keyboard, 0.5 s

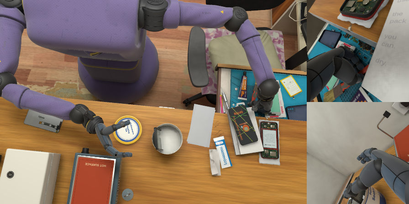R -76 829 85, 98 -20 4, 4 0 -100, 83, tips 17 -11 104, 26 92 107, 7 92 107. L 460 1099 254, -33 94 13, -87 -35 34, 6, tips 14 -18 106, 26 -40 100, 7 -40 100. Camera 1111, 1 97 24, 100 -1 0

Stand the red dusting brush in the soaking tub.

L> r7 w1 x6 thumb 1 -1 0
